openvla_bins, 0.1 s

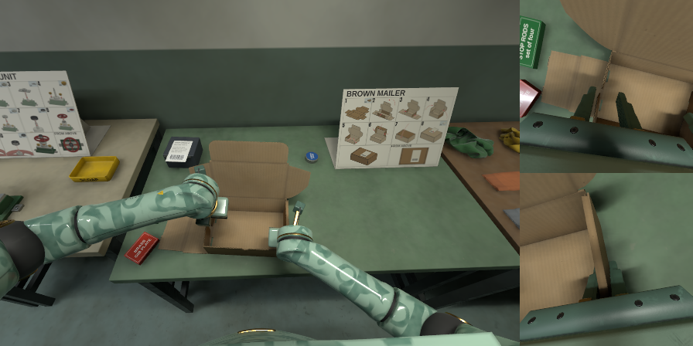R 82 189 684, 3 16 99, 100 5 -3, 13. L -143 118 640, -8 34 94, 100 8 6, 36. Base. Camera 671, 0 -65 -76

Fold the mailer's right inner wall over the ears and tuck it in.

128 129 129 128 128 128 56 128 128 128 128 128 128 84 128 128 128
